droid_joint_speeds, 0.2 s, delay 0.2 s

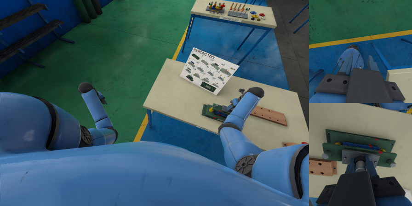R joints 35 33 67 0 -99 138, 527 -527 137, 0 0 -100, -12 99 0, 31. L joints 40 10 102 0 -112 19, 393 478 144, 0 0 -100, 85 -52 0, 44. Torso joints 828. Base. Camera 94 11 875, 46 8 -88, 16 -99 0

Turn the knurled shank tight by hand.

[0.00, 0.00, 0.00, 0.00, 0.00, -0.01, 0.51, 0.00, 0.00, 0.00, 0.00, 0.00, 0.00, 0.53, 0.000, 0.000, 0.000, 0.00]
